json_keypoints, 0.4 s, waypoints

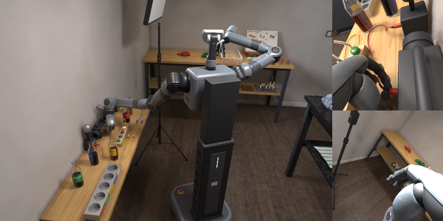R 507 -314 518, 0 0 -100, 100 0 0, 96, tips 17 -13 122, 29 106 123, 6 107 125, -18 107 121. L 370 646 33, 20 18 -96, 97 9 22, 0, tips 15 -39 106, 24 -52 110, 6 -45 64, -14 -43 57. Base. Camera -1252 681 1084, 84 -26 -49, -29 -96 1
{"right": {"points": [506.7, -313.8, 637.7, 448.6, -313.5, 517.7, 564.6, -313.8, 517.6], "thumb": [16.8, -12.7, 121.9], "index": [29.1, 106.0, 123.5], "middle": [5.6, 107.0, 124.6], "ring": [-18.0, 106.8, 121.1]}, "left": {"points": [346.6, 625.0, 148.8, 380.2, 647.3, 35.3, 360.8, 645.4, 31.0], "thumb": [15.2, -38.7, 106.5], "index": [24.4, -52.3, 109.8], "middle": [5.6, -45.1, 63.8], "ring": [-13.5, -42.8, 56.8]}, "base": [0.0, 0.0, 0.000]}

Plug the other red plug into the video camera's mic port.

{"right": {"points": [506.2, -314.9, 637.6, 448.2, -314.5, 517.6, 564.2, -314.8, 517.6]}, "left": {"points": [348.2, 626.4, 149.6, 381.7, 648.4, 36.0, 362.2, 646.6, 31.7], "thumb": [18.7, -44.6, 103.0], "index": [23.9, -44.7, 103.3], "middle": [5.6, -44.6, 65.8], "ring": [-13.5, -42.3, 58.8]}, "base": [-0.1, 0.0, 0.000]}
